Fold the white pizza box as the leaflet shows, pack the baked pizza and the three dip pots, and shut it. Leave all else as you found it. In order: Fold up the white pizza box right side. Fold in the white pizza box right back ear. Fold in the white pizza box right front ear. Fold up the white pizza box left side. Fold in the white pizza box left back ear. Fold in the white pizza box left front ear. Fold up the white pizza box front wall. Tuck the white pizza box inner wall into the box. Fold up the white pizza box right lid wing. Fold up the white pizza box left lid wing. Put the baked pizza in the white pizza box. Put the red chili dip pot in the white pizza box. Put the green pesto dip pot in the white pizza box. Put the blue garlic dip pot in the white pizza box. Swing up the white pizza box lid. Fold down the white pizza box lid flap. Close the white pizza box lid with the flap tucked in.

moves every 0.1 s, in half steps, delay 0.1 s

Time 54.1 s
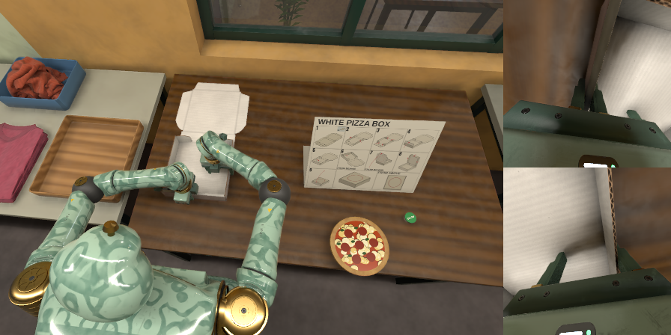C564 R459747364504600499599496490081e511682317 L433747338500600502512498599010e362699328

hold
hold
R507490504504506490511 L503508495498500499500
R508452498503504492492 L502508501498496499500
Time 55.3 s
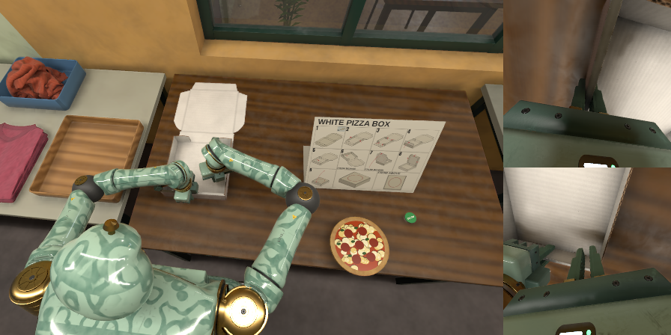C564 R458730347483598504591514539000e531676309 L433747338500600500509500600009e362698328

R491504447510462514500
R497504479
hold
hold
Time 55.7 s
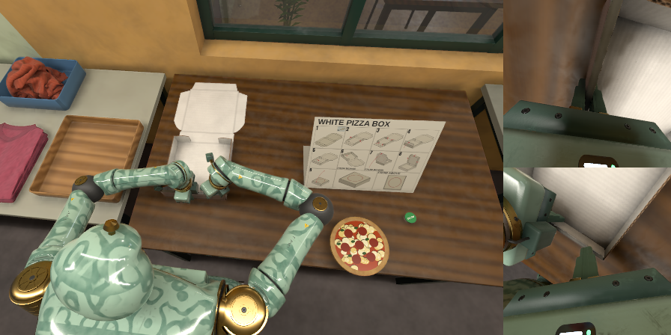C564 R457731336472596505575518564000e538679303 L433747338500600500509500600009e362698328

R502514501500498500500 L500510500500502500508
R501528503500496500500
R500536504 L500512500
R500532504500498500500 L500512500
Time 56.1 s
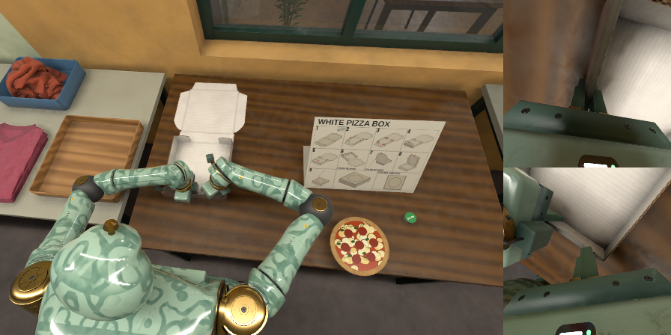C564 R457733336472596505574518565000e538681303 L433747338500600500509500600009e362698328

R501530503
hold
hold
hold
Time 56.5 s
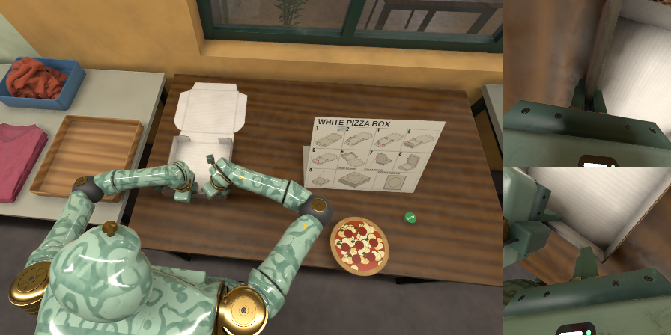C564 R457734337472596505573518565000e538681303 L433748338500600500509500600009e362699328

R501530503 L501512498
R501534503
R501536503 L500512500
R501538503 L500512500500502500510
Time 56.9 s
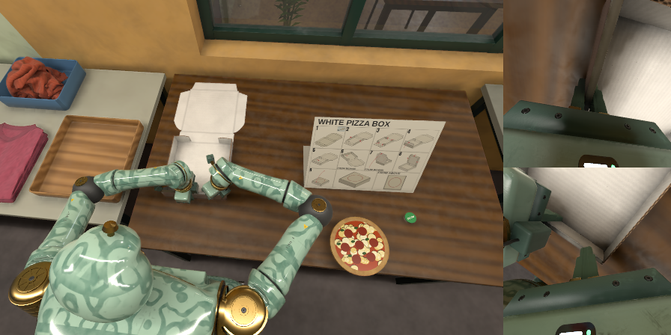C564 R457734337472596505573518565000e538681303 L433748338500600500509500600010e362699328

L501512498500502500503
R499538502
L502510501498500499505
L501510503
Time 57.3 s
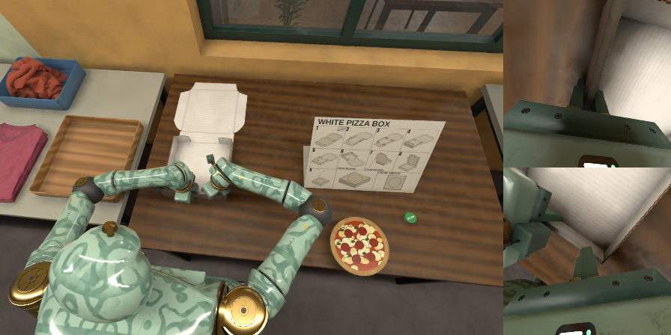C564 R457734337472596505573518566000e538681303 L433748338500600501509499600013e362699328

hold
hold
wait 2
R499520502 L501506506500500500492
R499500502 L500504507500500500482
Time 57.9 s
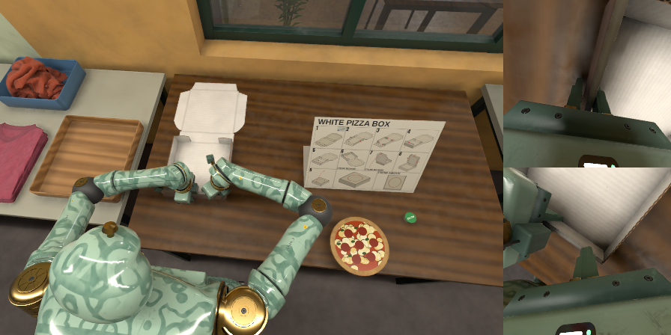C564 R457734337472596505573518566000e538681303 L433748337500600500509500600018e362699327

R500480504 L501502503500498500500
R505466508500502500500 L501500498500498500500
R530472524494520494500 L500500474
R558490547488540490500 L499500450
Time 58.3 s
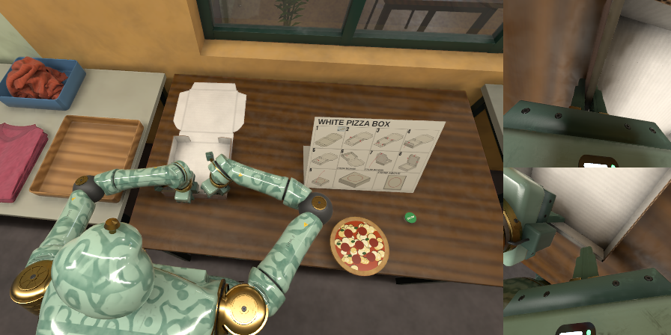C564 R457730338473596504574518565000e538679304 L433748338500600500508500600009e362699328

R573500561485550486500 L499502438500502500500
R576502563488552485500 L500502436e501504498
R572502565491548485500 L502502435500504500500
R568508567491546485500 L502502435
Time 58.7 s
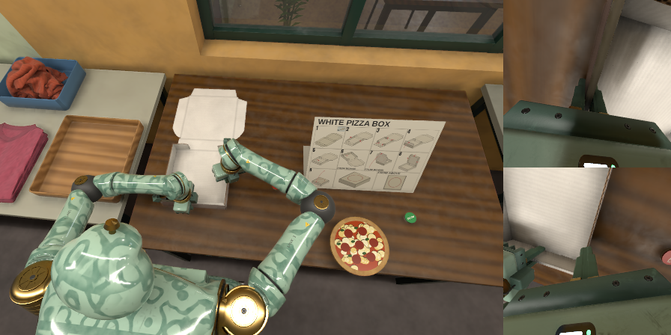C564 R471728349482598502592516537000e539675304 L434748327500600500508500600009e361699328

R557516574494538487500 L500502436
R549522579496532488500 L500504436500502500500
R543528582498528489500 L500502436
R539530584500524488500 L500502436499504502500e521504501
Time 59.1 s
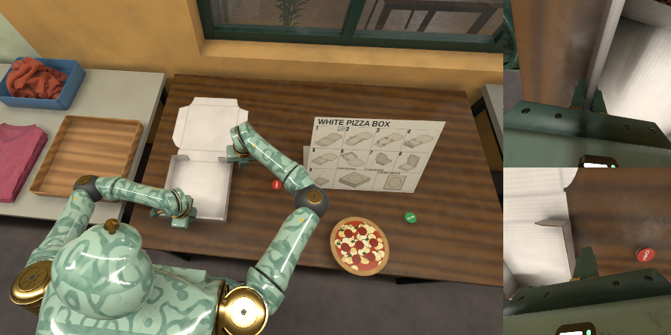C564 R483731365491600500599509508000e533674307 L434748313500600501509499600009e363698328

R538532586500522488500 L500502436
R535530582499520490500 L501504439500504500515
R522520552502514494500 L500502462
R506508520 L501502484
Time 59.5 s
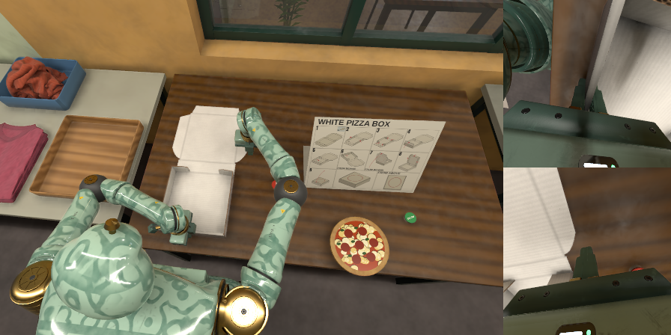C564 R491737382498600499600502491000e518675315 L434748300500600501511499599018e368699328

L500502496
hold
hold
hold
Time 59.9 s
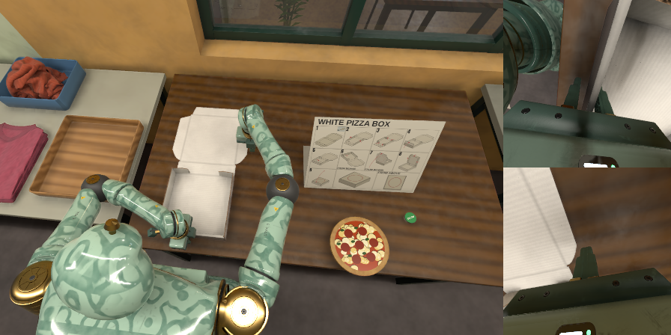C564 R492737385499600500599501489000e516676316 L434748298500600500512500599024e369698328

hold
R499502497 L499500497
hold
L501502498
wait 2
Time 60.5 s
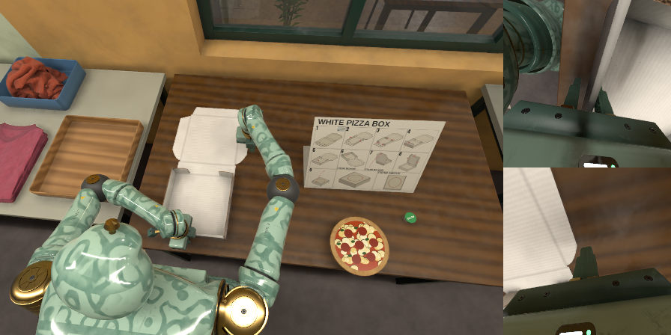C564 R492737385499600501599501489000e516676316 L434748298500600500512500599024e369698329

R498504499 L500460500496498500500
R500508500 L501422503493500500503e503436518
R500508500 L499422523493512500500e493442515
R500508500 L499448549494526501504e481470507
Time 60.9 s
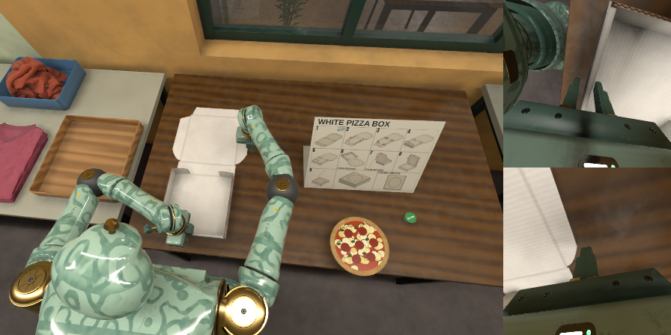C564 R492738385499600500599501489000e516676316 L434738299500600497512503599027e369692331

R499510502 L498474577497540501500e474498500
R499510502 L499492594499550497504
R499510502 L499502602502554497500
R501508503 L498502603502556497505
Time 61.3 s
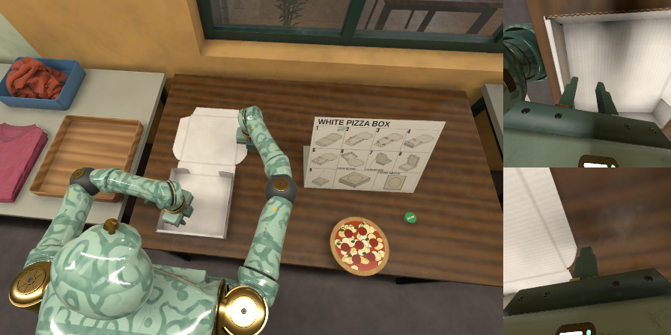C564 R492740385499600500599501489000e515677316 L434732315500600495541505591034e364690331

R502508501 L497502605504556498500e498528492
R500508500500498500500 L497502605504556498504e507530493
R499508502 L498504603504556498500e519528493
R499508502 L498504603504556498504
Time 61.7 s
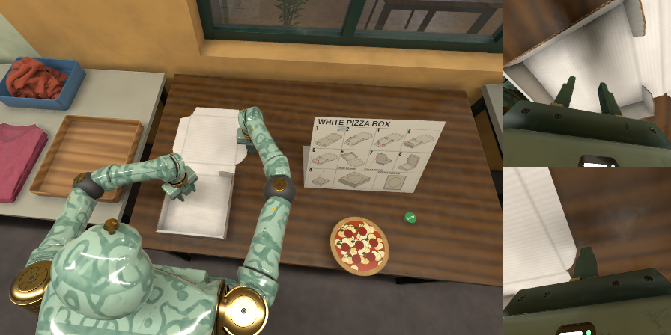C564 R492741386499600500599501489000e514678316 L433732337500600496574503568043e364695329

R500508500 L498502603504556498500e529506499
R500508500 L500502604506556499504e537500502
R501508503 L499500606506556499500e543490504
R499510502 L497502605504556500504e552490500
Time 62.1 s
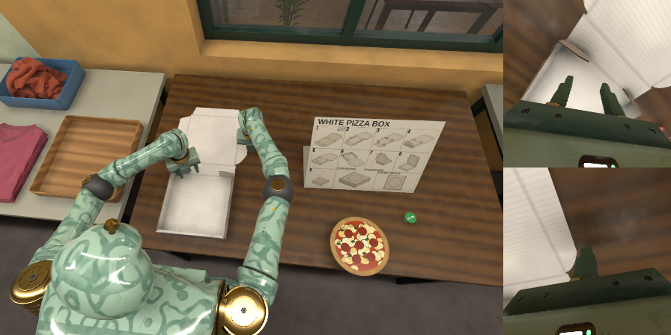C564 R492743386499600500599501490000e513679317 L433732359500600498594501533051e369698329

R500508500 L499504602506554499500
R500510500 L500512593504550498500
R502508501 L500530571503536499500
R499508502 L500550548504522500500
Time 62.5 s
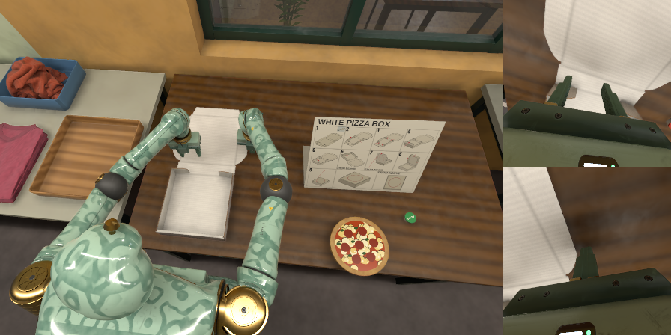C564 R492744387499600500599501490000e511680317 L433733379501600498600499497055e382695329

R499508502 L501566529504512500500
R499510502501498498500 L501572517
R500518500 L502560508
R496526500 L503542502
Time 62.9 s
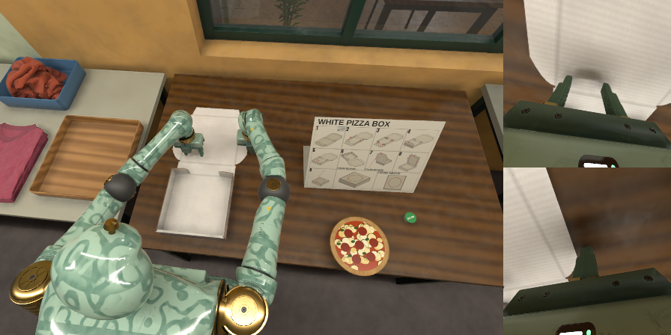C564 R492746387500600501600500490000e510681317 L432746385500600499599500489055e389695327

R478520500 L503522499
R463508505503500499500 L504518498
R468502506504500500500 L506518499
hold
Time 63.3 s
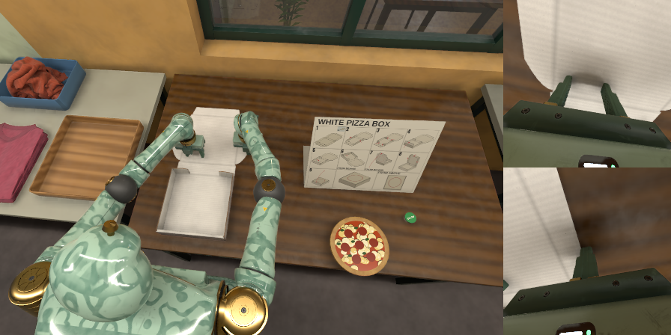C564 R488749387501600502599499490000e507683318 L433748385500600500599500489055e390696326

hold
hold
R486496503500500507500 L504520498
R486492503501500513500 L504522498
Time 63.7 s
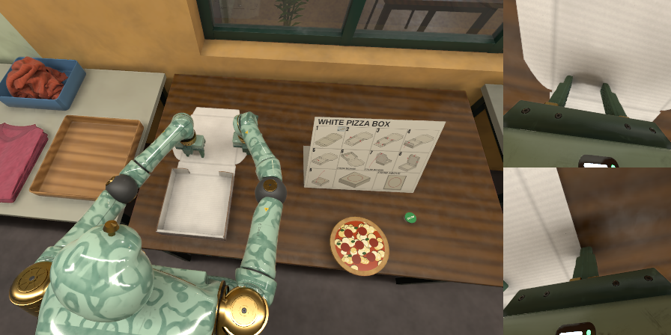C564 R488749387501600503599499490000e508682317 L433748385500600500599500489054e390695327

R483488504503498525500
R482488503505498534500
R482486503503500528500
R477484502503500518500
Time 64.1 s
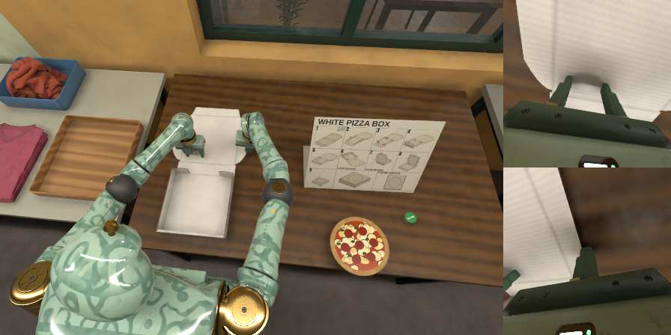C564 R487746388486599505598515490000e513683316 L433748385500600500599500489054e390696327

R470482502502498511500
R467484503502498508500
R463486502503498507500
R457488504504498505500
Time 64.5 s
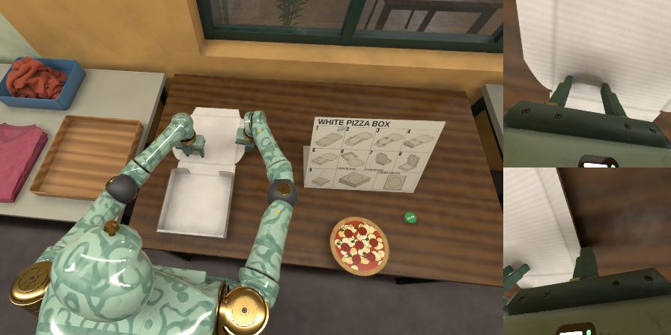C564 R486743388482598506598519490000e516682315 L433748385500600500599500490054e390696327

R450492504504498505500
R445500505503498502500
R446510506503500495500
R454512506504500486500
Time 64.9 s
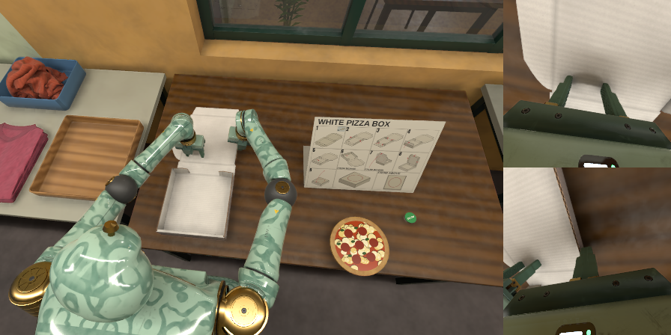C564 R478740388482598509598519491000e515681316 L433748385500600500599500490054e390696327

R461516506503500476500
R466520505501500469500
R476526504501502477500
R482532503
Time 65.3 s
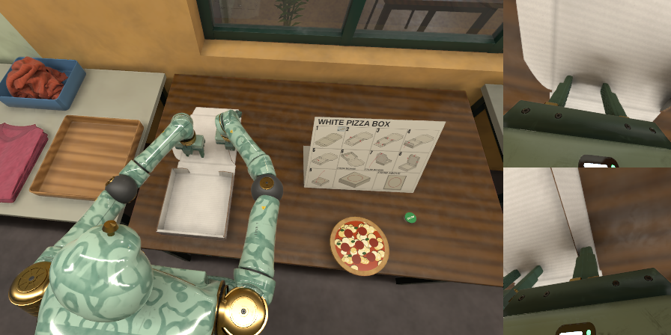C564 R471742389500599511600501490000e505680319 L433748385500600500599500490054e390696326

R490536501
R497534501
R502526501
hold
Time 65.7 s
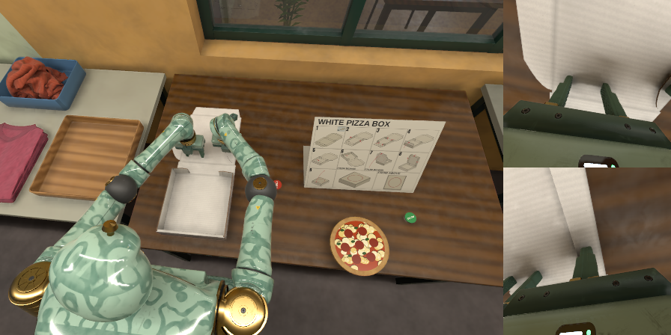C564 R468747389501599512599500490000e501682319 L433748385500600500599500490054e390695326

hold
R520480499487500501500
R535444494476498501500
R543426485480498501500
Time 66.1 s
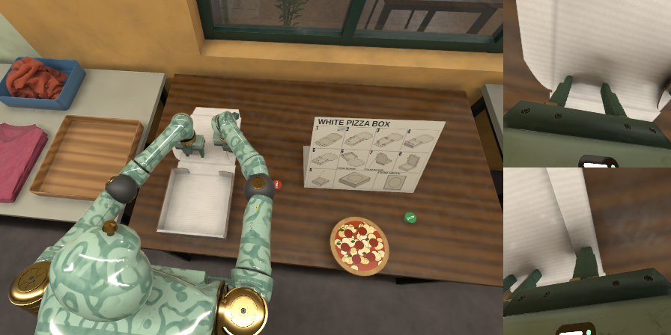C564 R470743389500600507599500490000e500681319 L433748385500600500599500490054e390696327

R532432473492500502528 L501518498500500500490
R493460470 L491494504
R444486476498500499540 L472468511499498502479
R419504482498500499528 L437462524
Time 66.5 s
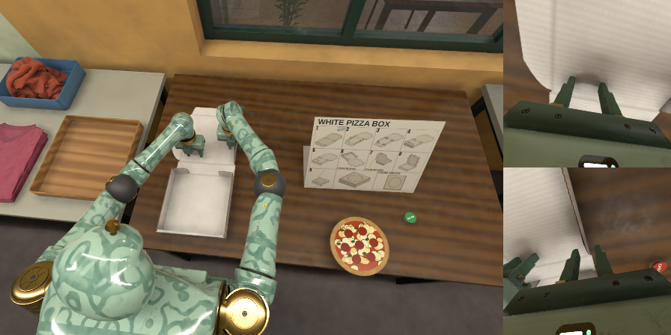C564 R473732384499600501599501490042e506673319 L432747385500600500599500489030e389696327

R425514483 L413476532501500498483
R452536490 L404490536
R474552500 L405496537500500500494
R491566504 L414514530
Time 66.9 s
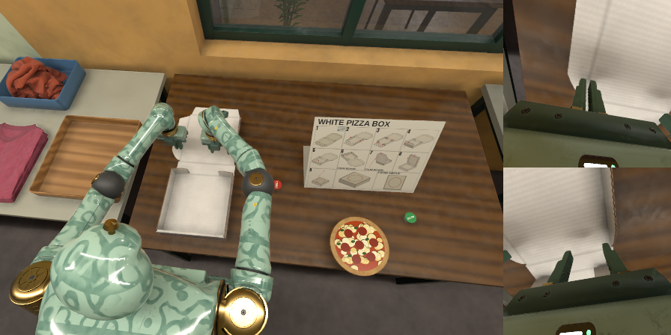C564 R459736381500600500599500490056e499674320 L414742392501600500599499490000e379695329

R498566506 L428532520
R502556504 L456542510
R502538501 L486540503
R498520499 L521524497502500501500
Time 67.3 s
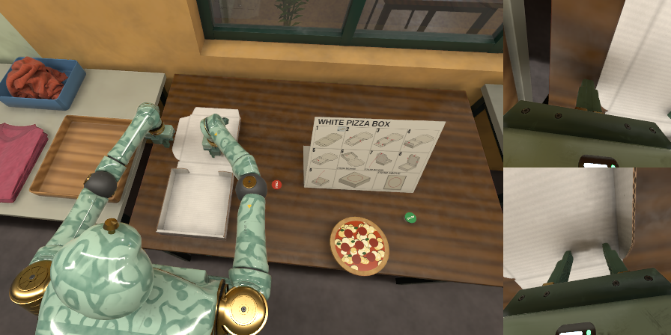C564 R459748383500600500599500490056e494682320 L401747396501600500600499490000e373695329

R496516500 L539508494504500500500
L530504498
L520504499
hold
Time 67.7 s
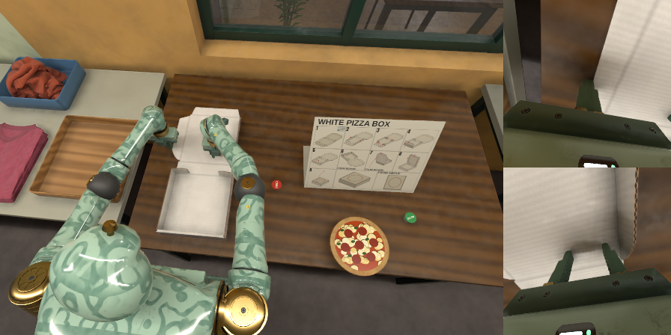C564 R459748383500600500600500490054e493682320 L405749396499600502600502491000e375696329

hold
R494518498 L515498498498500492500
R496520500 L514494500497500486500
L517490499497502475500
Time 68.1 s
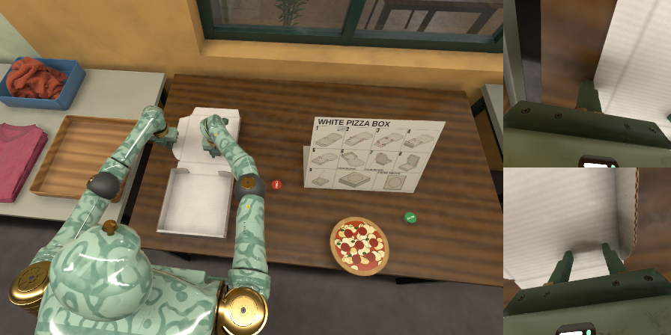C564 R459748383500600500599500490054e493682320 L405748396500600502600500491000e375696329

L520488499497502465500
L520486499499500468500
L525484497500500478500
L530482498
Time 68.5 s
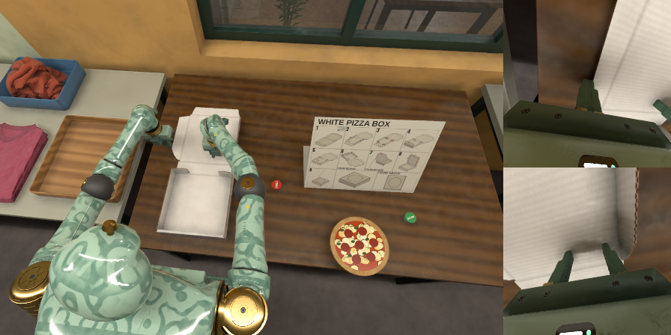C564 R459748383500600500599500490054e493682320 L405746396517599501598484491000e369698328

L535482497501502491500
R494522498 L540484497
L544488495502502494500
L549492494504500493500
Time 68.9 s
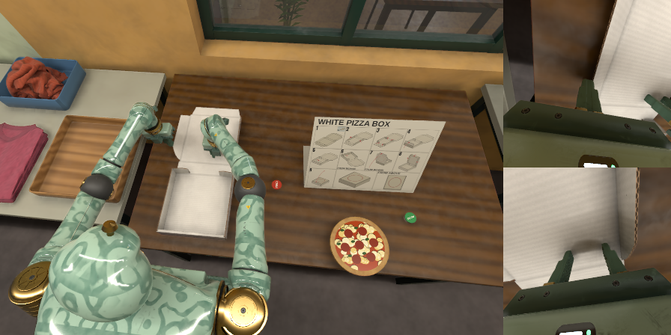C564 R459748383500600501599500490054e493682320 L408742395519598502598482490000e369698329

L554500494506500494500
L555510495506500502500
L547510497506500513500
L543514496507500523500
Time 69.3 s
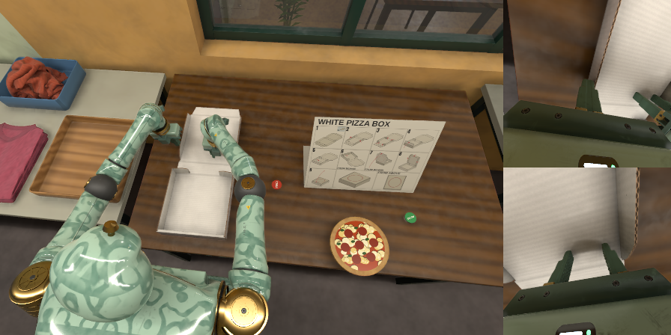C564 R459748383500600501599500490054e493682319 L417740394517598507598484490000e372698328

L535520497508500529500
L528528497506498520500
L518532497
L510536499500500500500
